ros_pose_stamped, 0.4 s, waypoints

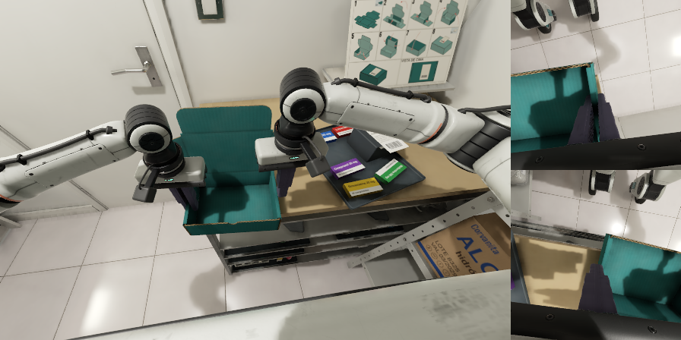R 389 -112 937, 0 0 -100, -2 100 0, 0. L 408 125 887, 0 0 -100, 7 100 0, 9. Base. Head -8 52. Camera 144 -10 1351, 61 -9 -79, -14 -99 0
right_pose: {position: {x: 0.3892, y: -0.1120, z: 0.9370}, orientation: {x: 0.011, y: -1.000, z: 0.000, w: 0.000}}
right_gripper: {position: 0.0000}
left_pose: {position: {x: 0.4081, y: 0.1252, z: 0.8874}, orientation: {x: -0.037, y: -0.999, z: 0.001, w: 0.002}}
left_gripper: {position: 0.0085}
base: {forward: 0.0000, left: 0.0000, turn_left: 0.000}
head: {pan: -0.139, tilt: 0.909}

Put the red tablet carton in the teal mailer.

right_pose: {position: {x: 0.3804, y: -0.2122, z: 0.9690}, orientation: {x: 0.257, y: -0.966, z: -0.002, w: -0.002}}
right_gripper: {position: 0.0220}
left_pose: {position: {x: 0.4429, y: 0.1231, z: 0.8865}, orientation: {x: -0.023, y: -1.000, z: 0.001, w: 0.002}}
left_gripper: {position: 0.0000}
base: {forward: 0.0000, left: -0.0002, turn_left: -0.001}
head: {pan: -0.142, tilt: 0.908}
